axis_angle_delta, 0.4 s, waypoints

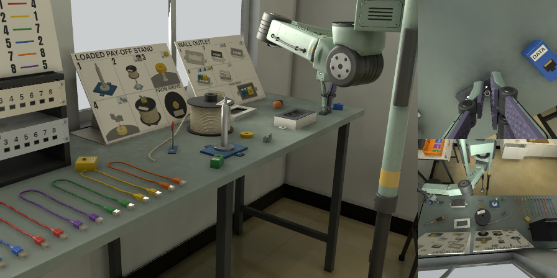R 370 -549 38, 0 -1 -100, -72 -69 0, 8. Base. Camera 94 1282 464, 37 -88 -31, -92 -39 1

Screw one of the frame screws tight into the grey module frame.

position: 0.0 0.0 4.4; gripper: 0.0
base: 0.0 0.0 0.0
